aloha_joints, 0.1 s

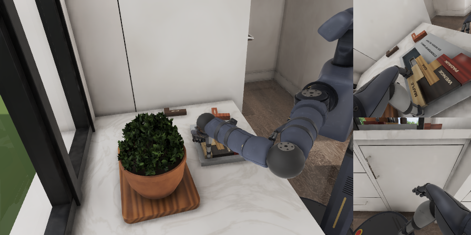R joints -31 21 -10 125 55 -62 -12, 236 -74 711, -33 49 -81, 83 56 -1, 96, tips 15 -12 123, 21 106 124, 4 106 125, -13 107 122, -28 104 102. L joints 81 102 -88 117 108 -52 -32, 390 407 930, -2 -1 -100, -76 65 1, 84, tips 15 3 125, 24 -96 125, 6 -96 125, -10 -43 56, -22 -41 51. Torso joints 655. Base. Camera -142 1123 1649, 59 -61 -53, -74 -66 -6
[1.420, 1.776, -1.538, 2.049, 1.887, -0.904, -0.565, 0.87, 0.015, 0.003, 0.125, 0.024, -0.096, 0.125, 0.006, -0.096, 0.125, -0.010, -0.043, 0.056, -0.022, -0.041, 0.051, -0.540, 0.361, -0.178, 2.183, 0.956, -1.091, -0.218, 1.00, 0.015, -0.012, 0.123, 0.021, 0.106, 0.124, 0.004, 0.106, 0.125, -0.013, 0.107, 0.122, -0.028, 0.104, 0.102, 0.655, 0.000, 0.000, 0.000]

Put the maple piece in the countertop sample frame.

[1.415, 1.774, -1.544, 2.047, 1.886, -0.894, -0.569, 0.71, 0.016, -0.020, 0.126, 0.023, -0.082, 0.126, 0.006, -0.084, 0.125, -0.010, -0.042, 0.057, -0.021, -0.041, 0.051, -0.540, 0.361, -0.178, 2.183, 0.956, -1.091, -0.218, 1.00, 0.015, -0.012, 0.123, 0.021, 0.106, 0.124, 0.004, 0.106, 0.125, -0.013, 0.107, 0.122, -0.028, 0.104, 0.102, 0.655, 0.000, 0.000, 0.000]
